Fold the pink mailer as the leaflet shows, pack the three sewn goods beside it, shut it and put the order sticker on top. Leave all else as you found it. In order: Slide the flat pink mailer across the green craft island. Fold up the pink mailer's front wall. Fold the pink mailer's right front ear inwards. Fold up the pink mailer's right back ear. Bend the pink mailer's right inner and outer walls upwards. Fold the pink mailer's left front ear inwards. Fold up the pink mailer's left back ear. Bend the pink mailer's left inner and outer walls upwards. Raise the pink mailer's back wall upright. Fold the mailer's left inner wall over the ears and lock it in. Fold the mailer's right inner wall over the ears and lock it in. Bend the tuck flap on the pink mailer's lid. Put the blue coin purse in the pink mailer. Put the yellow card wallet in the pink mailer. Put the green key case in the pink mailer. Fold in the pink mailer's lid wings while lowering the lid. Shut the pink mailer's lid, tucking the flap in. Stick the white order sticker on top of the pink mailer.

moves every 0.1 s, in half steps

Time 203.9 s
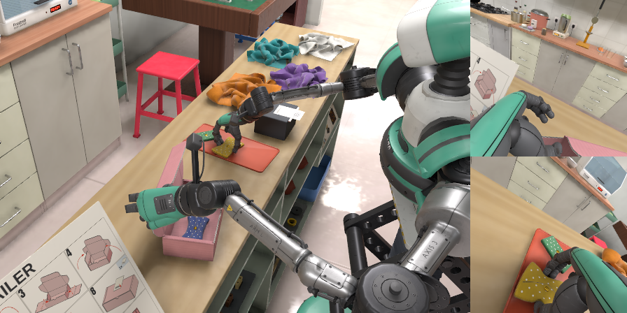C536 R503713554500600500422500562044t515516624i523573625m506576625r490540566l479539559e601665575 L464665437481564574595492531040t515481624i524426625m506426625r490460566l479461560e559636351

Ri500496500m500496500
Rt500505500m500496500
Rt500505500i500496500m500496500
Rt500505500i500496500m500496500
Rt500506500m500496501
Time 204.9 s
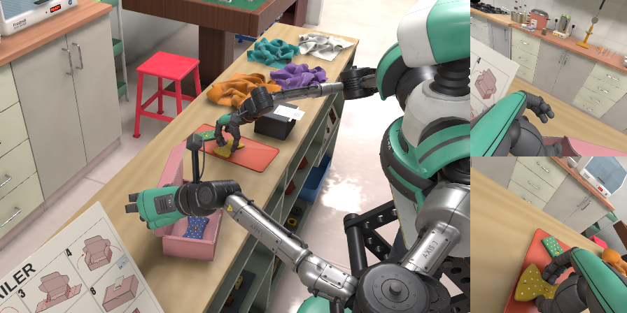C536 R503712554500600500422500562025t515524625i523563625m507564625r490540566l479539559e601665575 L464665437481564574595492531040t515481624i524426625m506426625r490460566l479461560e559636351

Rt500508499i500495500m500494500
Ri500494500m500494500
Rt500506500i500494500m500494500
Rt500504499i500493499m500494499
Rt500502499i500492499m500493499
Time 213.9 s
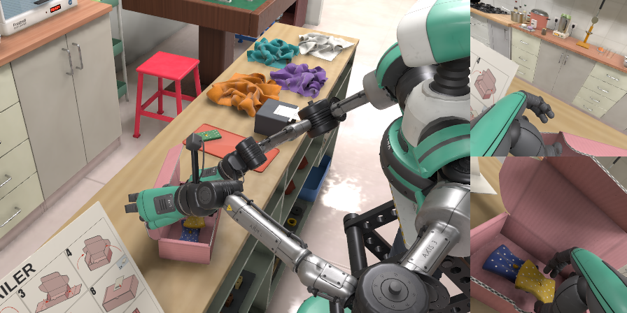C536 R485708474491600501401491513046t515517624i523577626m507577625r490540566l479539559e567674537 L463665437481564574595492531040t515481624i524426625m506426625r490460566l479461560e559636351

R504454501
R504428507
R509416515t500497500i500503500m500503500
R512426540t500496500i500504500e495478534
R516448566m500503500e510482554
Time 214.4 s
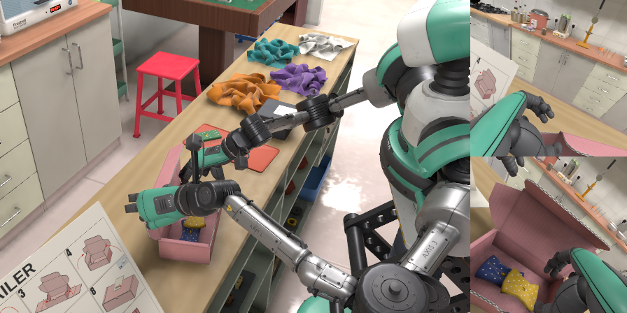C536 R487691477491600501401491513050t515515624i523579626m507580625r490540566l478540559e565670541 L463665437481564574595492531040t515481624i524426625m506426625r490460566l479461560e559636351

R519470592e531488572
R521482603500502500500e542490575
R521490603501516498500
R519492594499530498500
R513496590499538496500
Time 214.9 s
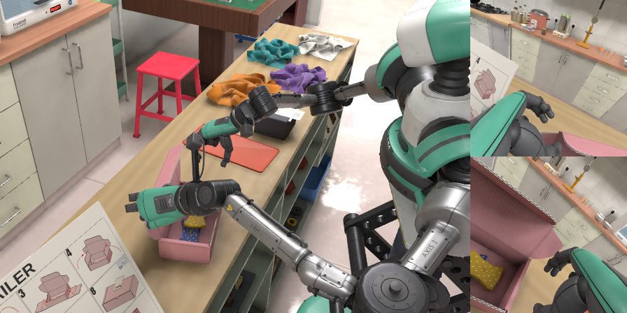C536 R492686502492600501403492523053t515513624i523581626m507581625r490540566l478540559e574668557 L464665437481564574595492531040t515481624i524426625m506426625r490460566l479461560e559636351

R508496589499540496500
R501498591499540496500
R497500590499540498500
R493504591499540498500e511488520
R491504589499540498500
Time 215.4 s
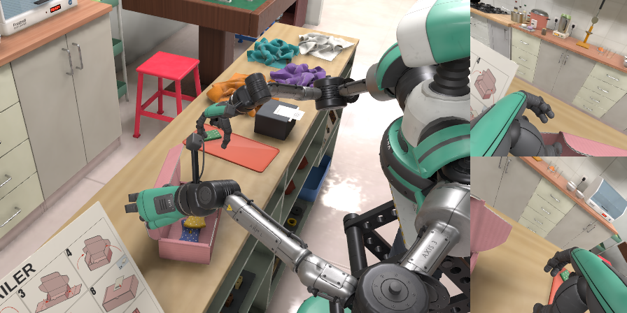C536 R493686525495600501417495555053t515513624i523581626m507581625r490540566l478540559e579667562 L463665437481564574595492531040t515481624i524426625m506426625r490460566l479461560e559636351

R487502590499540498500
R487504590499538496500
R487504590499538496500
R487504590499540498500
R487502590501540498500
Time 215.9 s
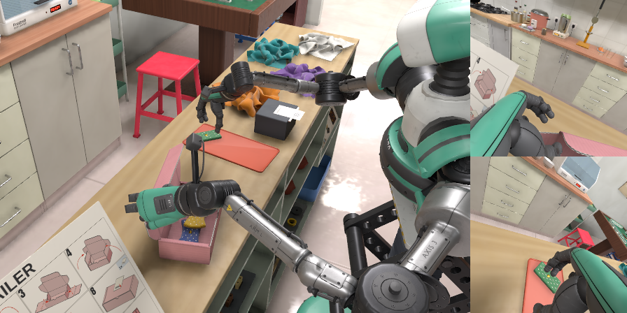C536 R490687545498600501438498578053t515513624i523581626m507581625r490540566l478540559e579665564 L463665437481564574595492531040t515481624i524426625m506426625r490460566l479461560e559636351

R487504590501540498500e489486503
R488514584499538498500e489488501
R491528574499532498500e492494500
R493540550501520498500
R497548528
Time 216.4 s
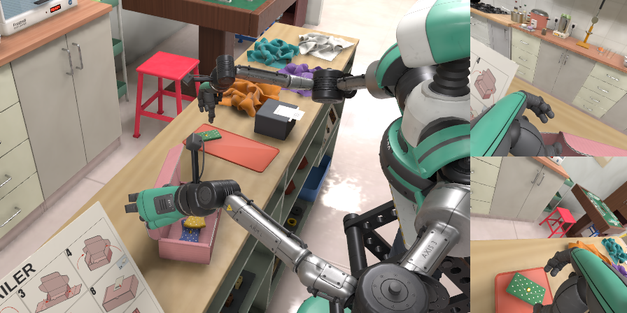C536 R487692567500600500466500594053t515513624i523581626m507581625r490540566l478540559e577663564 L463665437481564574595492531040t515481624i524426625m506426625r490460566l479461560e558636351

R500552508
R502552501
R500534500
hold
R500498500499500502500
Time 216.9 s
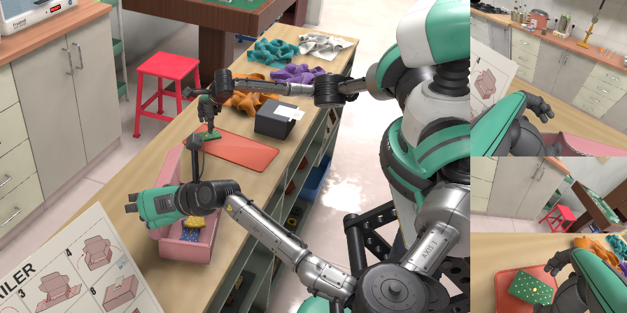C536 R486702569501600500467500594053t515513624i523581626m507581625r490540566l478540559e578666563 L463665437481564574595492531040t515481624i524426625m506426625r490460566l479461560e558636351

hold
hold
R499526498500490500500
R497550495500484500500
R499552496500488500500
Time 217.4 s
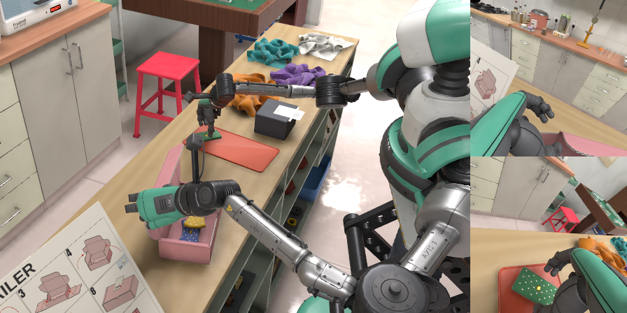C536 R486707568500600500461500592053t515513624i523581626m507581625r490540566l478540559e580667563 L463665437481564574595492531040t515481624i524426625m506426625r490460566l479461560e558636351

R499532498
R502516494500498500500
R504508491
R504504491
R503506495
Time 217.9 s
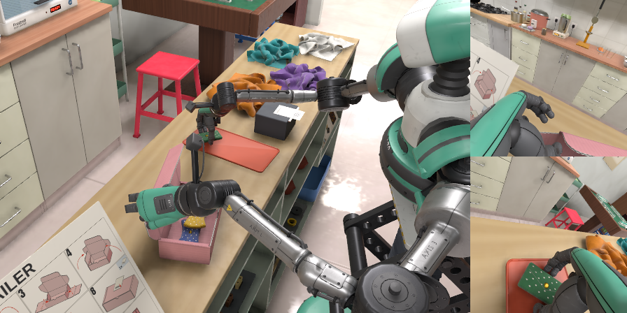C536 R487712567500600500459500591053t515513624i523581626m507581625r490540566l478540559e581669563 L463665437481564574595492531040t515481624i524426625m506426625r490460566l479461560e558636351

hold
hold
Rt500504500i500497500m500497500
R500504500t500506500i500495500m500495500
R500506500
Rt500504500i500495500m500495500
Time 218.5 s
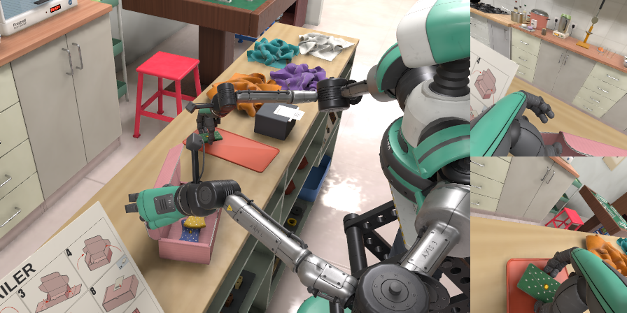C536 R486712566500600500459499591047t515516624i524579626m507578625r490540566l478540559e581669563 L464665437481564574595492531040t515481624i524426625m506426625r490460566l479461560e558636351

Rt500504500i500495500m500495500
Rt500504500i500495500m500495500
Rt500504500i500494500m500495500
Rt500505500i500494500m500495500
Rt500505500i500494500m500495500
Rt500506500i500493500m500495500
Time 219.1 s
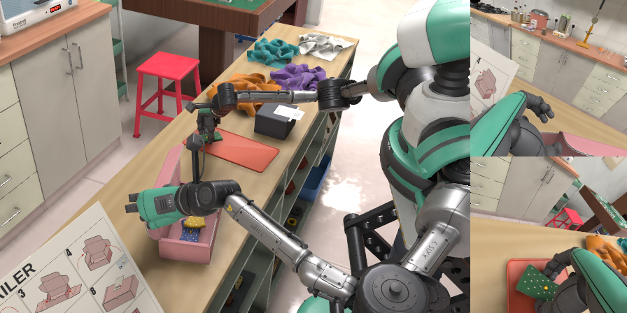C536 R486712566499600500459500591038t515519625i524572626m507571626r490540566l478540559e581669563 L464665437481564574595492531040t515481624i524426625m506426625r490460566l479461560e558636351

Rt500507500i500493500m500494500
Rt500508499i500492499
Rt500508499i500491499m500494499
Rt500508499i500492499m500494499
Ri499493499m500494499
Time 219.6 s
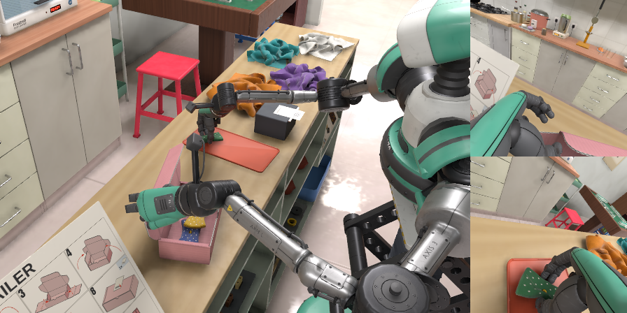C536 R486712566500600500459500591028t515522625i525564626m507565626r490540566l478540559e581669563 L464665437481564574595492531040t515481624i524426625m506426625r490460566l479461560e558636351

Rt500508500i499493500m500494500
Rt500503500i499493500m499494500
Rt500502499i500493499m499494499
Ri500491499m500493499
R502508499i500491499m500494499
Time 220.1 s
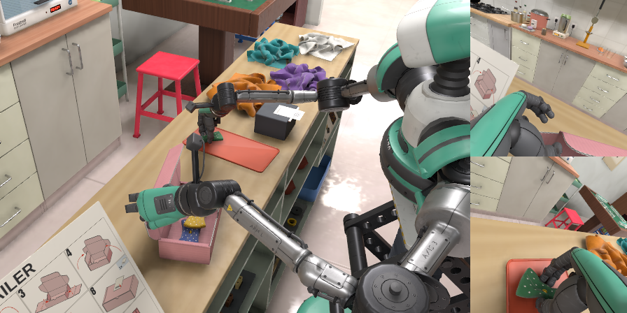C536 R486712567499600500459499591022t514522625i525558626m506559626r490540566l478540559e581669563 L464665437481564574595492531040t515481624i524426625m506426625r490460566l479461560e558636351

Ri499492499m500494500
Ri499491498m500494500
Rm500493499
Rm500493499
Rm500493499
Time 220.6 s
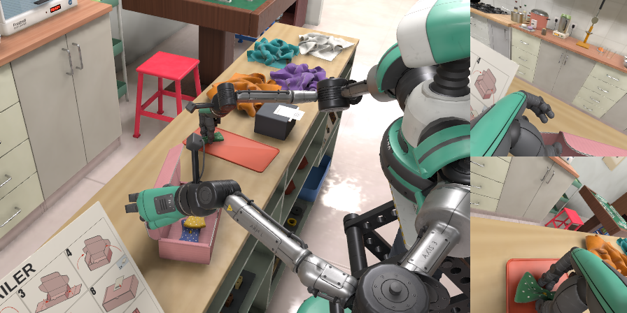C536 R486712567500600501459499591017t514519625i525550626m507552626r490540566l478540559e581669563 L464665437481564574595492531040t515481624i524426625m506426625r490460566l479461560e558636351

Rt501511498i498495498m499497498r500500499
Rt502518497i497493497m499495497r500500497l501500498
Rt502522495i497491496m499494496
Rt503521496i497492497r500500497l501500497
Rr500500497
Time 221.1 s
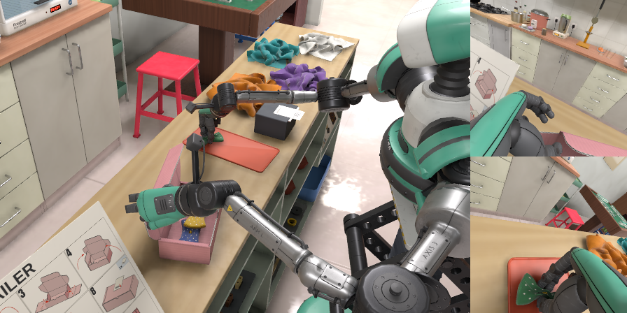C536 R487712566500600500459500591010t513523624i524547624m507550625r490540564l479540558e581669563 L464665437481564574595492531040t515481624i524426625m506426625r490460566l479461560e559636350

Rt503519496m499493497r500500497l500500498
Rt503519496m499492497r500500497l500500498
Rr500500497l500500498
Rl500501498
Rt503520495r500501497l500501498
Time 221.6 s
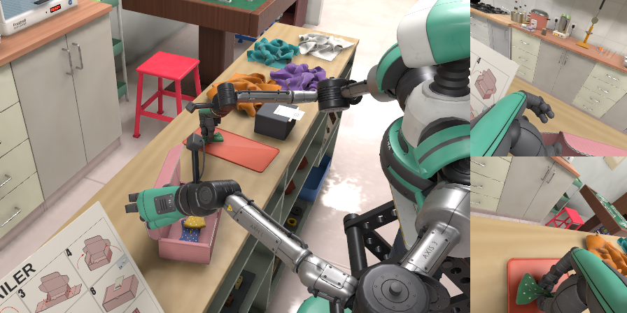C536 R487712566500600500459500591009t514524625i523547625m508549625r490540559l479540554e581669563 L464665437481564574595492531040t515481624i524426625m506426625r490460566l479461560e558636351

Rl500501498
Rl500501498
Rr499501499
Rl500501499
Rr500502499
Rm498492496
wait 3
R500496500r499500500
